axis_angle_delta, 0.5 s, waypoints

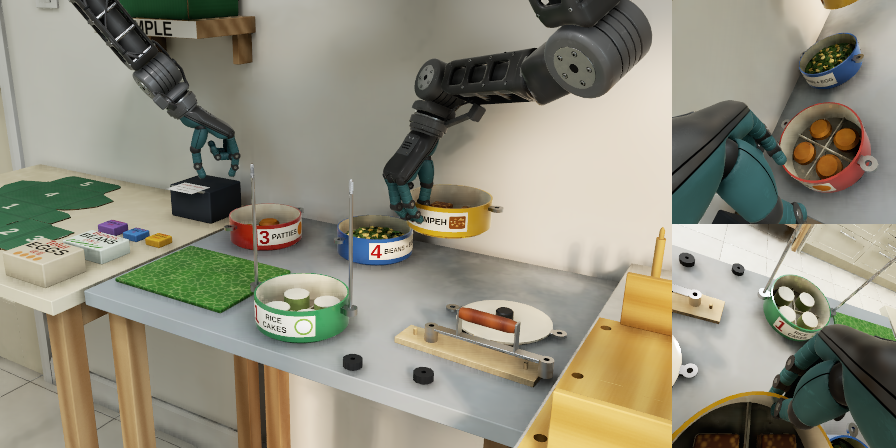R 280 -90 898, 21 -12 -97, -87 44 -24, 0, tips 15 42 124, 25 53 125, 7 55 125, -10 43 56. L 300 379 902, 0 0 -100, -71 71 0, 28, tips 15 -17 124, 15 -77 126, 7 -43 74, -10 -41 66. Base. Camera -814 -603 1294, 80 50 -33, 53 -85 0

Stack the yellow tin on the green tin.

right position: -13.9 8.4 9.4; rotation: -0.05 -0.03 1.00 0.5; thumb: 0.5 3.8 -2.2; index: -0.6 -1.9 -1.0; middle: -0.3 -1.8 -1.1; ring: 0.0 0.0 0.0
left position: 0.0 0.0 0.0; gripper: 2.8; thumb: 0.0 0.0 0.0; index: 0.0 0.0 0.0; middle: 0.0 0.0 0.0; ring: 0.0 0.0 0.0
base: 0.0 0.0 0.0
